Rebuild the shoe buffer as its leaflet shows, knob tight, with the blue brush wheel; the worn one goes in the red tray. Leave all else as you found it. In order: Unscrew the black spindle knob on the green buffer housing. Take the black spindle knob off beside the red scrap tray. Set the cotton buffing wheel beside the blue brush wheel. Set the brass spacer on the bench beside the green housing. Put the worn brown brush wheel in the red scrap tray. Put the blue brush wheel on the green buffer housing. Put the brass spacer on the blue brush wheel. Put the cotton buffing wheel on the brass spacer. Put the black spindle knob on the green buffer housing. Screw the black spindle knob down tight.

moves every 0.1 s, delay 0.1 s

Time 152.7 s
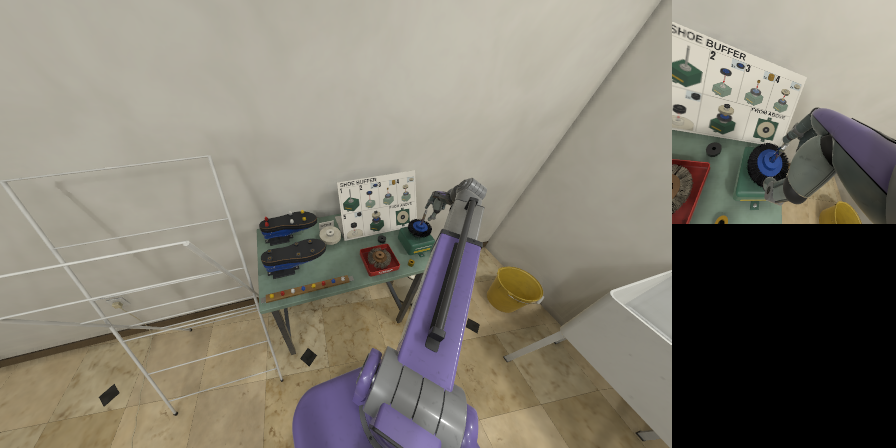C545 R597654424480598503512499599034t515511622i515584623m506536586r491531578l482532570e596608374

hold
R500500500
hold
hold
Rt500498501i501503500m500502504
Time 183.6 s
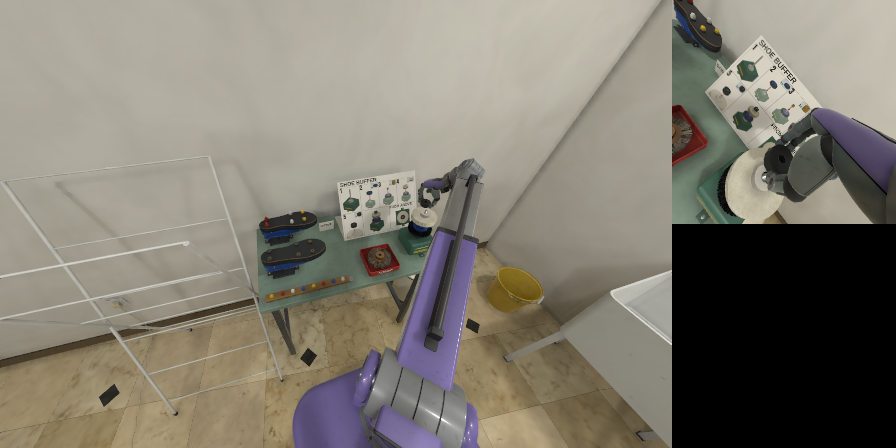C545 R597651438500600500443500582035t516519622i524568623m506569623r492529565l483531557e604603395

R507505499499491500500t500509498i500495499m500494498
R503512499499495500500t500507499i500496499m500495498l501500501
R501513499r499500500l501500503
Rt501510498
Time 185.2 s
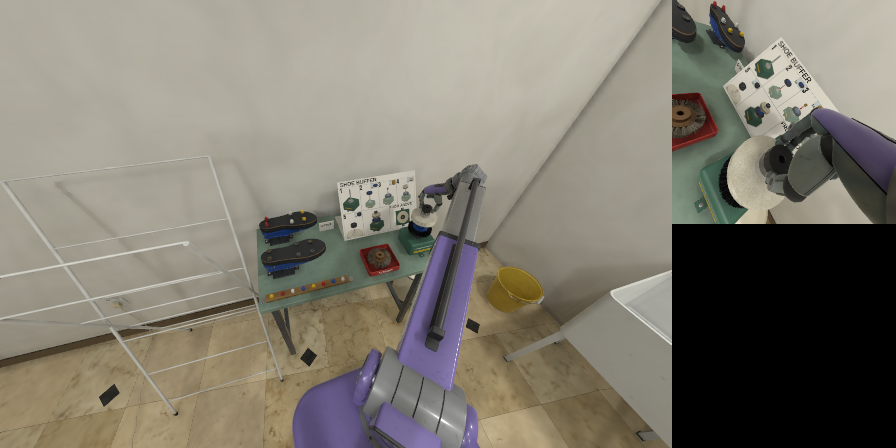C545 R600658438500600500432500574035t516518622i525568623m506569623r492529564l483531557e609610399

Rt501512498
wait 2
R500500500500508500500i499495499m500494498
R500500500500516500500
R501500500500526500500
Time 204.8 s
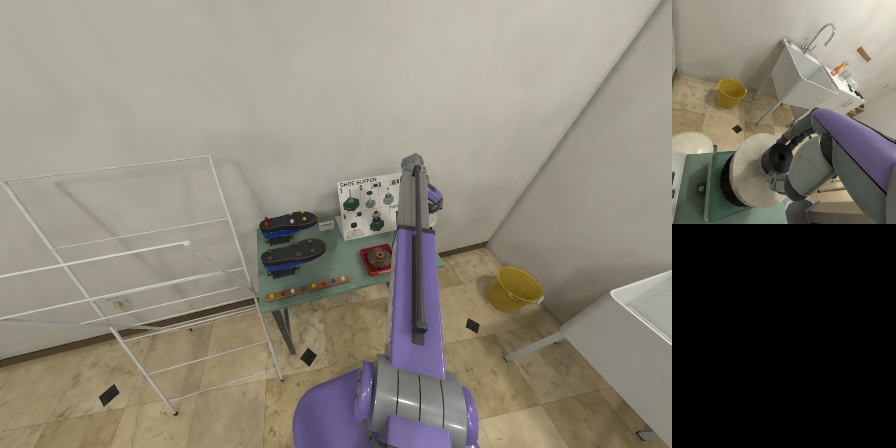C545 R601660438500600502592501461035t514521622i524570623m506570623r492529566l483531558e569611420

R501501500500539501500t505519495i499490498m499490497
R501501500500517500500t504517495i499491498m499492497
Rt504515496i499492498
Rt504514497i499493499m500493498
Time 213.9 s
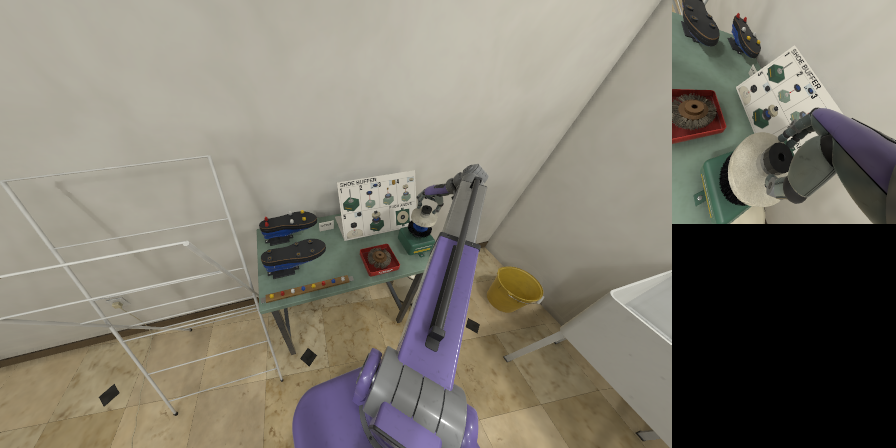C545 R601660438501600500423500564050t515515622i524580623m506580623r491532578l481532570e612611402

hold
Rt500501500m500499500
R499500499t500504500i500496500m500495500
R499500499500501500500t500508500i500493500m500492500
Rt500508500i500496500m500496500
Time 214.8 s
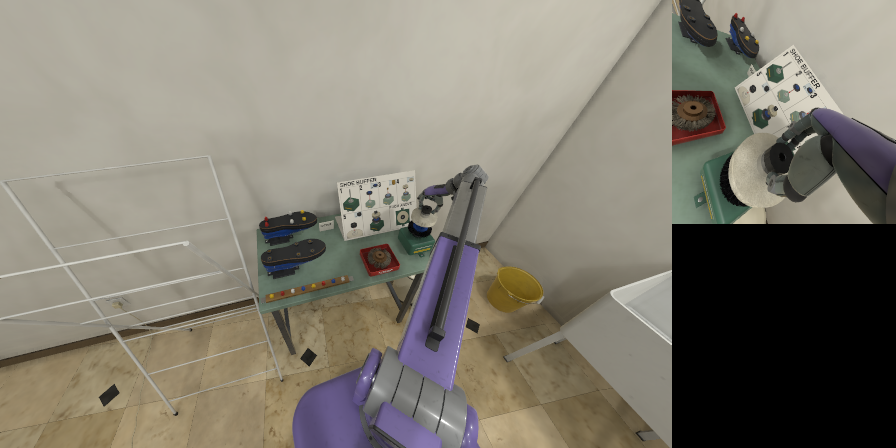C545 R601660438500600500424500565039t515519622i524572623m506572622r491532578l481532570e612611401

R500499499500528500500t505540483i498478494m500479492r500499496
R500499500500547500500r500499496l502500496
R500499499500559499500t505538484m499481493r500499496l502500496
R500499499500562499500t505535487i496482496m498483494r500499496l501499496
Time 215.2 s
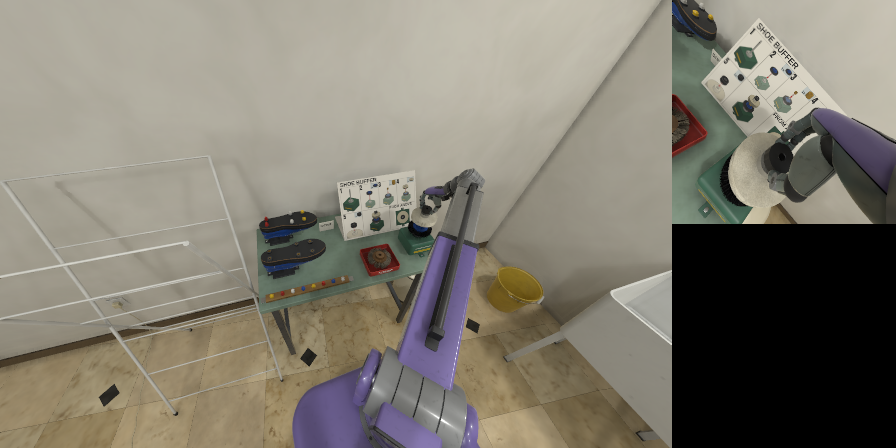C545 R601660438499600499449500586033t514521621i525569622m507570622r492530574l483531566e606611395

R500499499501563499500t505529490i497485497m499485495r500499496l501499496
R500499500501562499500t505523493i497488497m500489496r500499496l500499496
R500499500500562499500t504516496i498491498m500492498r500499496
R500499500500562499500t503512498i498493499m500494499r500499496l500500498
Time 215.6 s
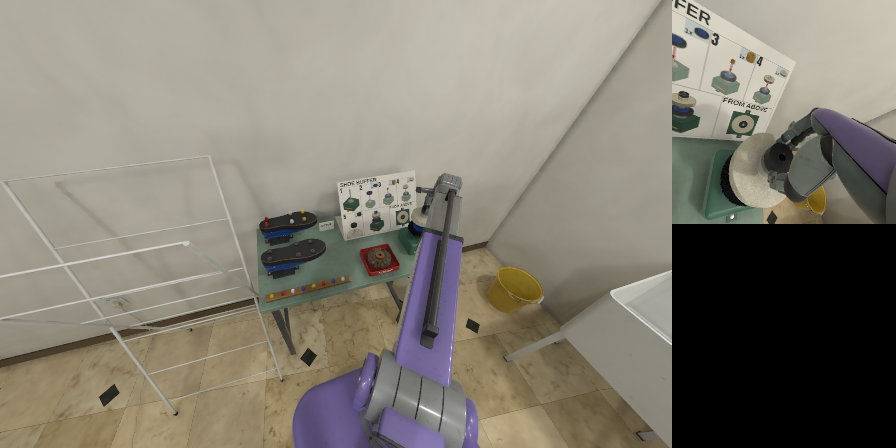C545 R601660438499600499530501595034t514521622i524570623m506570622r492529570l484530560e587611388

R500499499500562498500t503509498i499495499m500496499r500500496l500501498
R500499499500562498500r500500496
R500499499499563499500t503512497i499494499m500495498
R500499500499563499500t503517496i499491499m499492498r500500497
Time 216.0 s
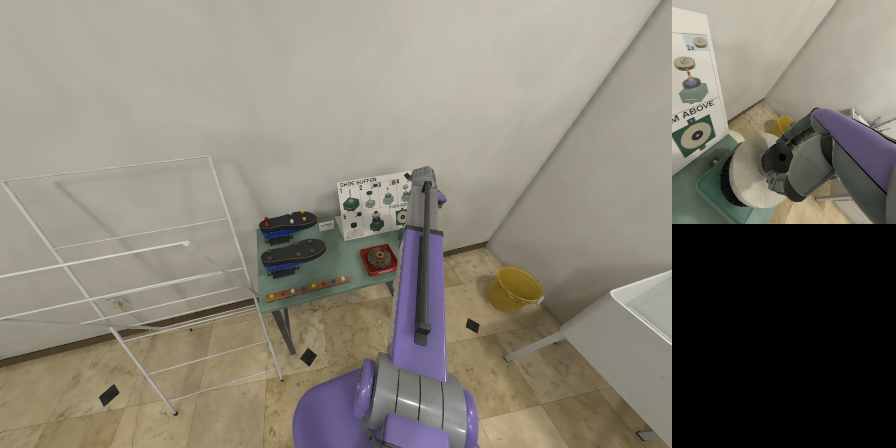C545 R601660438499600501595501532036t515520622i524570623m506571622r492528565l483531557e572611398

R500499500499562499500t503524493i498487498m499488497
R500499500498562499500t504526492i498487497m500487496
R499499499498562500500i498486497m500487496
R500500499499558500500t504522494i499488498m500489497
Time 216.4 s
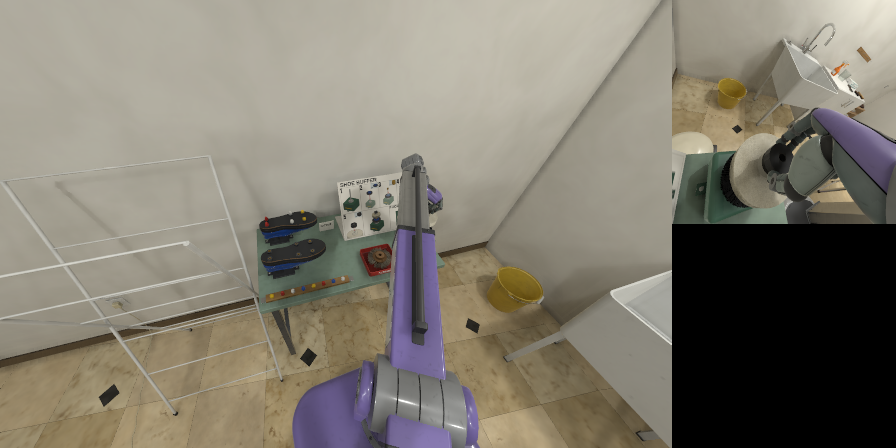C545 R601660438500600501588500452034t514521622i524569623m506570623r492528564l483531556e569611420

R500500500500539500500t504520495i499489498
R501500500t504518496i499490498m500491497
R501500500500504501500t505514497i498492499m500492498
Rt504512498i499494499m500493498
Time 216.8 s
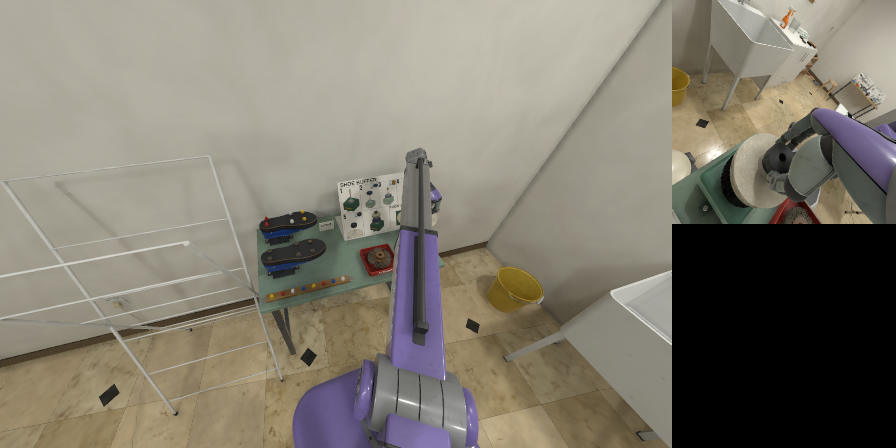C545 R601660438501600501558500419034t514520622i524569623m506570623r492528564l483531556e576611433

Rt504510498m500494498
Rt502505499i500497499m500497499r500500499
R500500500t500501500i500499500m500499500r500500501
Rt500499500i500501500m500501500r499500500
R500499500499499500500r500500499
R500499500499497500500t500499500i500501500m500501500r500500499
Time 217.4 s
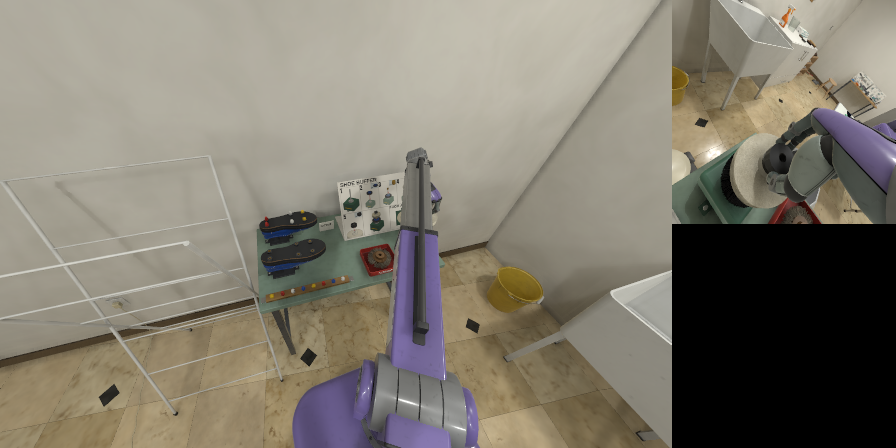C545 R601660438501600501558501418037t514519622i524571623m506572623r492528565l483531556e576611433

R499499500499494501500i500501500m500501500
R499498500499482501500t500496500i500505500m500505500r500500501
R500498499500462500500t501494500i500509500m500509500r500500504l500500502
R500499499500446500500t501496500m500507500r499502509l499500507
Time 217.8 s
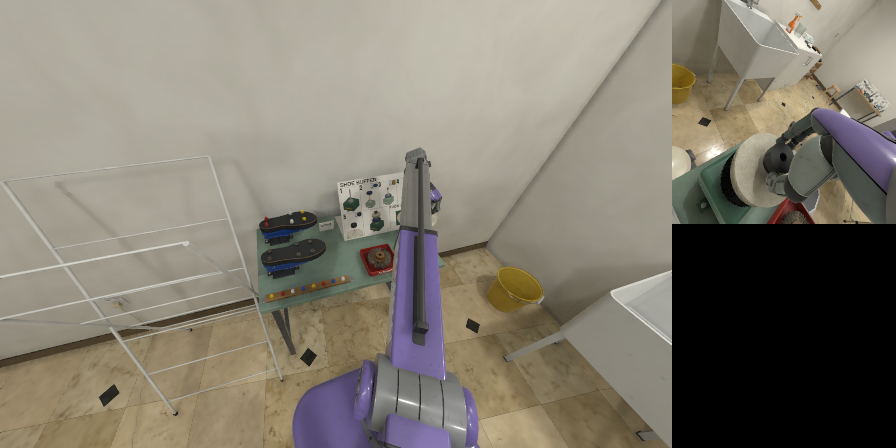C545 R601660438500600500566500425041t514517622i524573623m506574623r492528565l483531556e574611432

R500499499500438500500t501500500i499504500m500503500l499501511
R500499499501437500500r499502508l500501510
R500498499501437499500r500501503l500501503
R499498499501437499500r500501503l500501502
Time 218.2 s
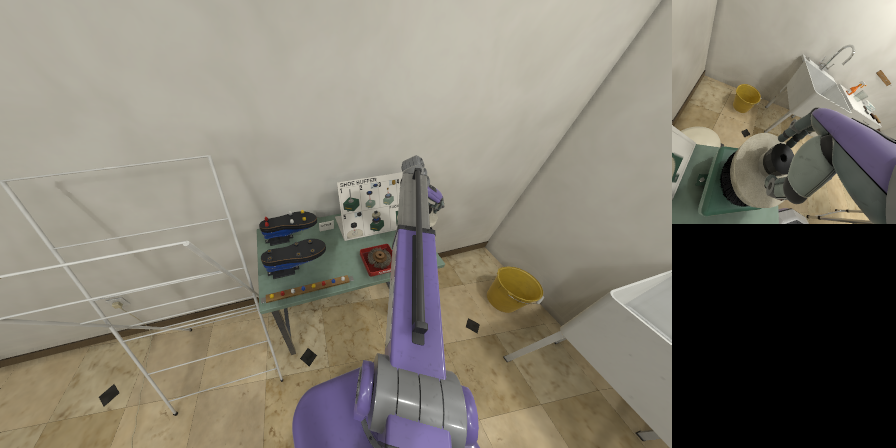C545 R602660438499600499600501491051t515515622i524580623m506581623r491530575l482531566e568611413

R499499499501437500500l500501502
R500499498502437501500l500501504
R500499499502438501500l500500503
R501498499502439500500
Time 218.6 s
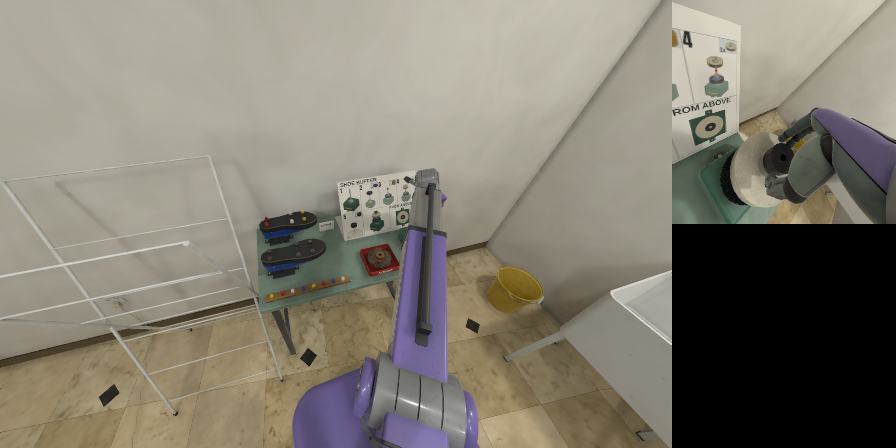C545 R601660438500600498573502569050t515515622i523580623m506581623r491531578l482532569e576611393

R501498499502438500500
R501498499501438501500
R500498500501438502500
R500498500501438502500
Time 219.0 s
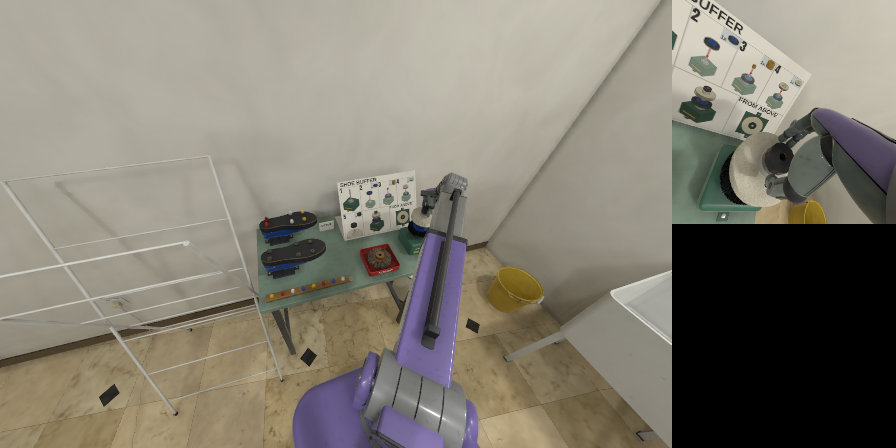C545 R601660438501600499509501600050t515515622i523580623m506581623r491531579l482532570e593611388

R500499499501437502500
R500499499500450502500
R500499500500472502500
hold
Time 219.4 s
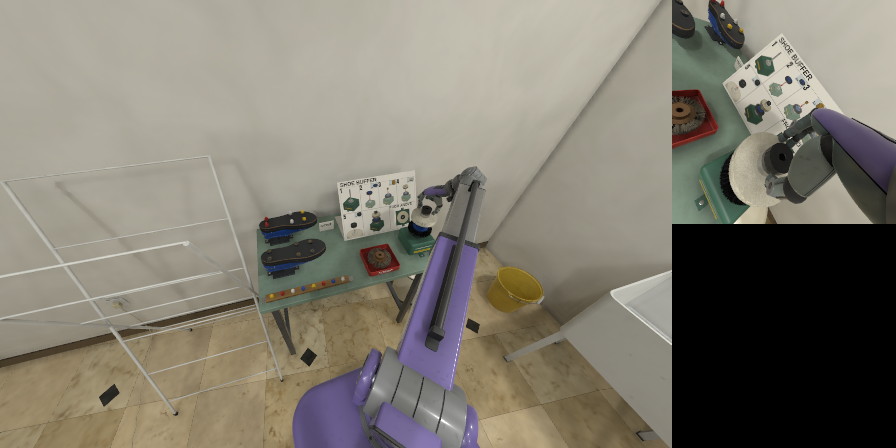C545 R601660438501600500433501574050t515515622i523580623m506580623r491531579l482532570e610611399

hold
hold
R500499499t500503500m500496500
Rt500506500i500497500m500495500
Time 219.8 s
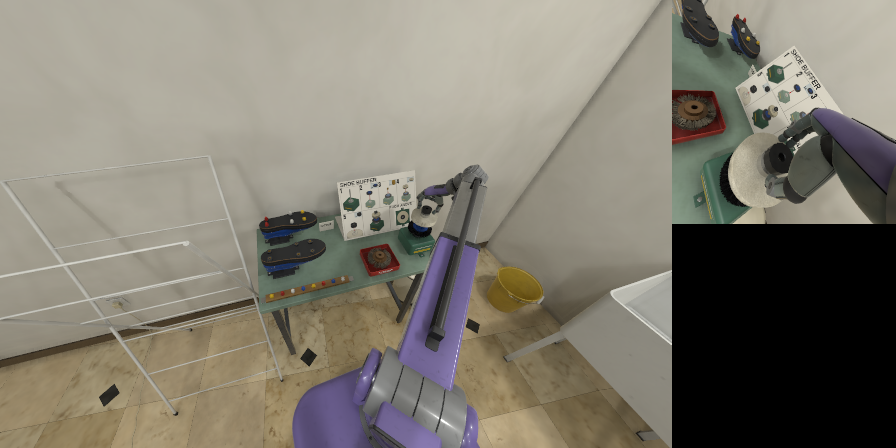C545 R601660438500600500423500564050t515515622i523580623m506580623r491531579l482532570e612611401

Rt500509500i500493500m500494500
R499499499500501500500i500492500m500494500
Rt500496500i500496500m501498500
R499499500500501500500t501505498i500494499m500496498r500499498l501500499
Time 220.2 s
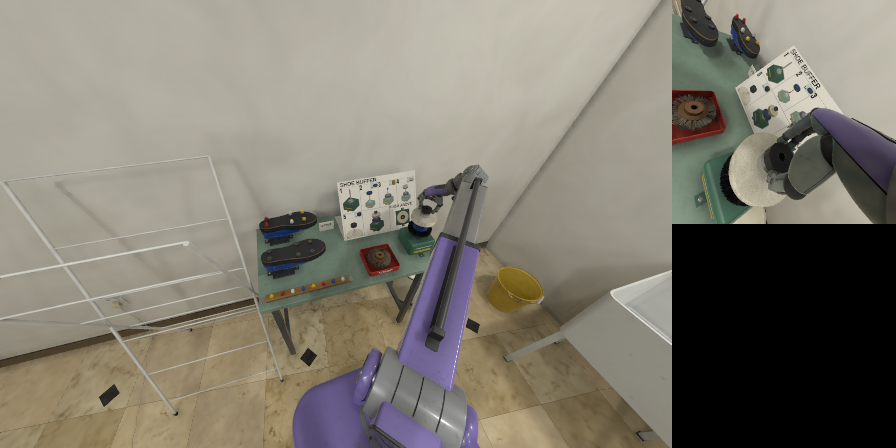C545 R601660438500600500423500564038t515520622i523573623m506573623r491531579l482532570e612611401

R499500500500504500500t502520494i499488498m500490497r500499496l501499497
R500500500500510500500t504536486i498479495m499481493l502499496
R500499499500528499500t504536486i498479495m499482494r500499496l502499496
R500499500500547499500t505535487r500499496l502500496
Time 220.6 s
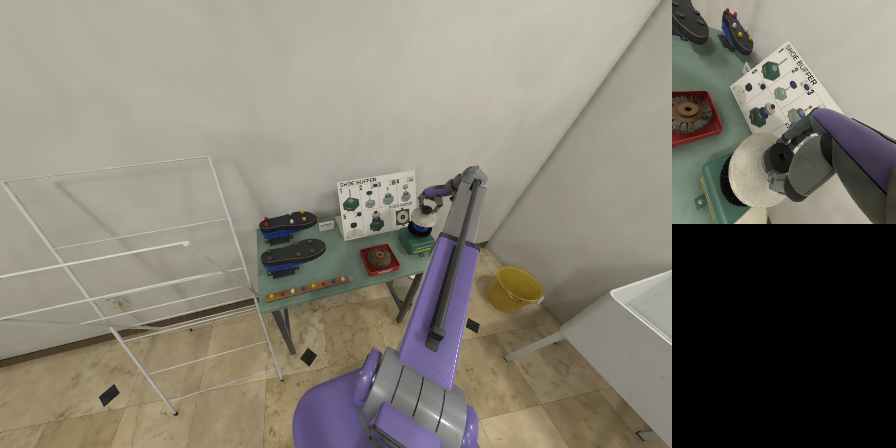C545 R601660438499600500430500571033t514522621i524570623m506569622r491531576l483531567e611612400

R500499499500559499500t504532489i498482496m500485495r500499496l501499496
R500499499501561500500t504527491i498485496m500488496r500499496l501499496
R500500499501562499500t504520495i498489498m500492498r500499496l500499496
R500500499500563499500t503514496i498492498m500494498r500499496
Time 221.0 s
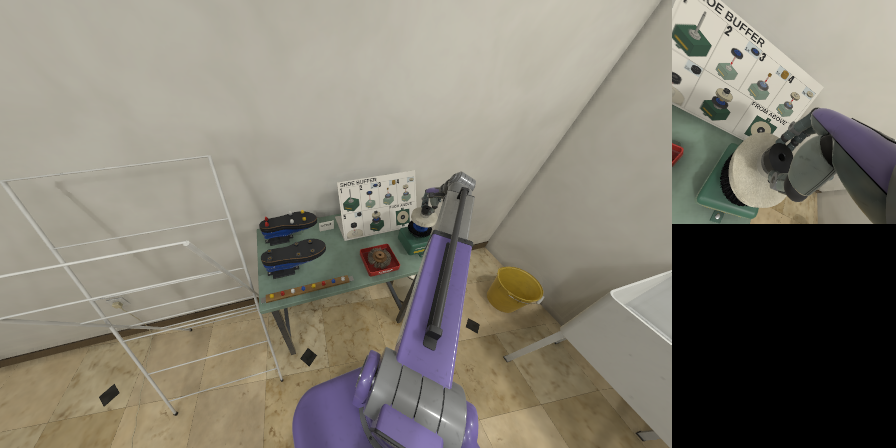C545 R601660438499600499499501600033t513521622i524570623m506569622r492529572l484530561e597611389

R500500499500562499500t503510498i499494499m500496499r500499496l500500498
R500500500500561499500t503507498i499494499m500497499r500499496l501501498
R500499500500562498500t503509498m500496499r500500496
R500499500500563498500t503515497i499491499m500493499l500501500
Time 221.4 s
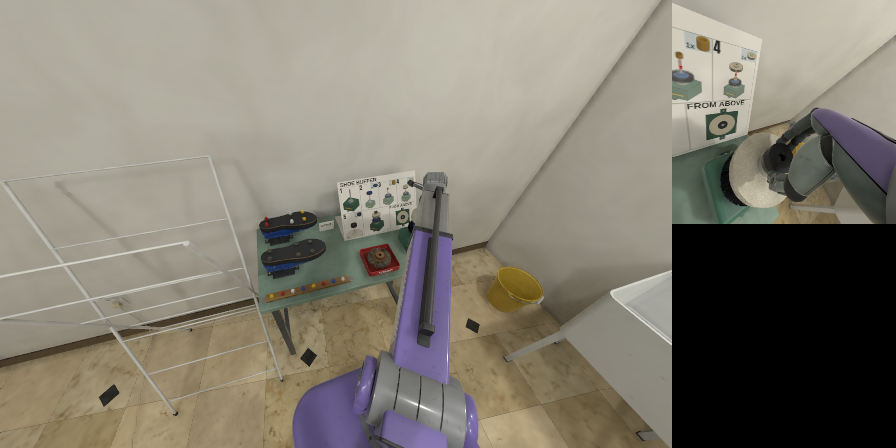C545 R601660438498600500565501576035t514520622i524571623m506570622r492528568l484530558e579612391

R500499499499563498500t503521494i498488498m500491497l500501500
R500499499499563499500t504523494m500490497r500500497
R499500500499563500500t504520495m500491497
R499499500499562500500t504518496i499490498m500493498
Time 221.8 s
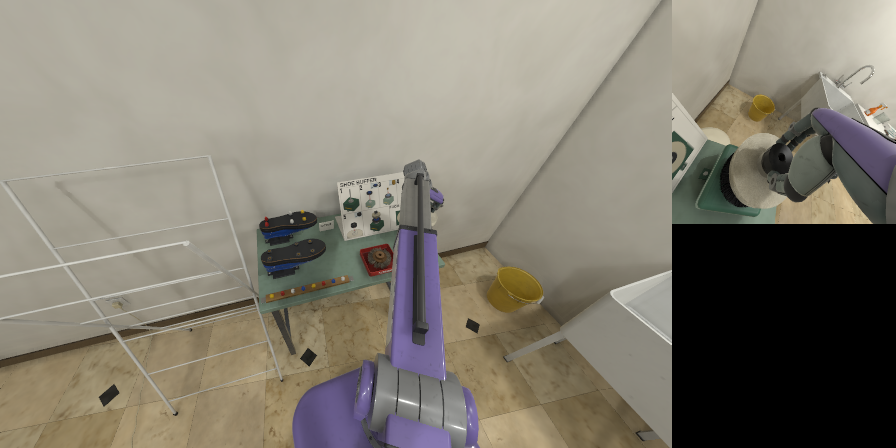C545 R602660438500600501600501491034t514520622i523570623m506569623r492528566l483531557e568611409

R499499500498562500500t504516496i499491498m500494498r500501497
R500500500499558500500t504514497i499492498
R501501500500539500500t504513497m500494498
R501500500i499492499
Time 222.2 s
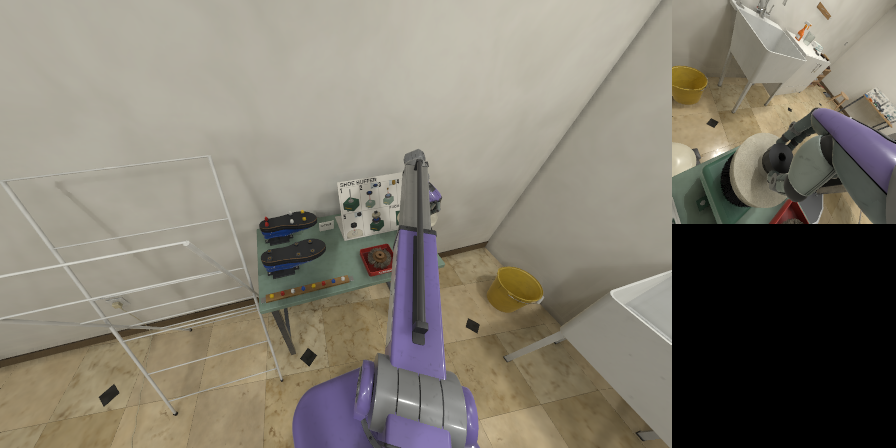C545 R601660437500600501569501428035t514521622i524570623m506570623r492529564l483531556e573611430

Rt505517496i499490499m500492498
Rt505520495i499488498m500490497
Rt505519495i499489498m500491497
Rt502510498i499495499m500496499r500500499l500500501
Rt500499500i500501500m500501500r500500501l501500500
Rr499500500l501500500
R501499500499499501500i500501500m500501500r500500499l501500500
